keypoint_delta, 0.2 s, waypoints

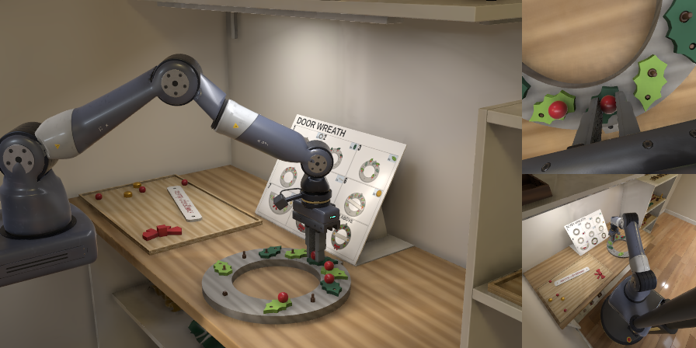R 108 619 1345, -1 100 0, -57 -1 82, 19. Base. Camera 1460, -1 30 95, 100 3 0

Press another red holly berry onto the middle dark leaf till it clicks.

R499500500509499490496500508 B501500500
